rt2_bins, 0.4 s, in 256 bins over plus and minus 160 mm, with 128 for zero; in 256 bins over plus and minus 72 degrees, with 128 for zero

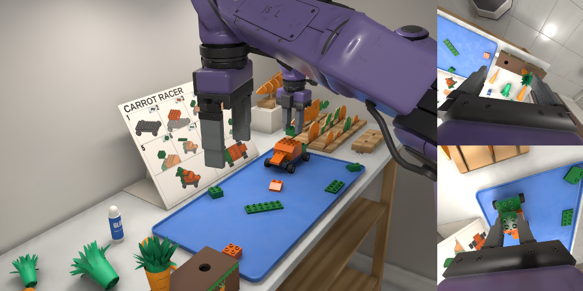R 505 -335 116, 1 1 -100, -95 31 0, 31. L 444 300 330, 0 0 -100, 0 100 0, 94. Camera 217 820 574, 39 -83 -40, -91 -41 -5

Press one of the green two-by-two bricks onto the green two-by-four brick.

0 126 120 122 128 128 133 254 128 128 128 128 128 128 0
